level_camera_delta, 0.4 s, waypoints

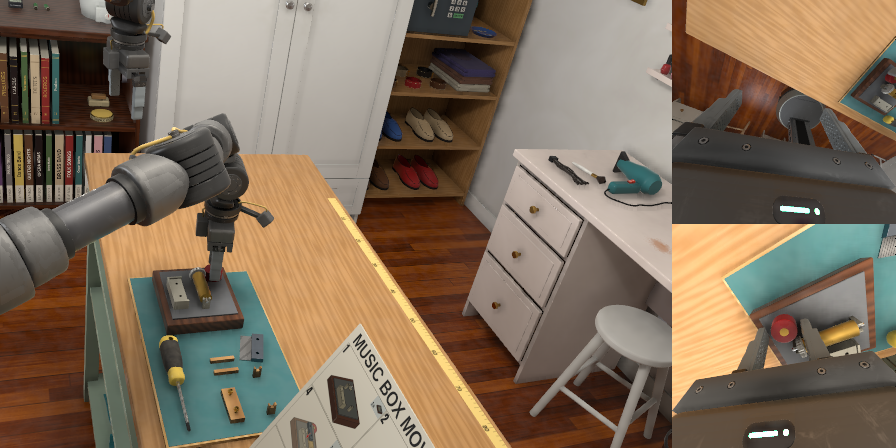R -77 843 1177, 0 100 0, 17 0 -99, 46. L -321 632 1413, 0 100 0, 59 0 -81, 110. Base. Camera 910, 10 51 86, 98 -20 0

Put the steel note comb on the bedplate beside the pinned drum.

R504468494500507500490 L500500500 B500500500
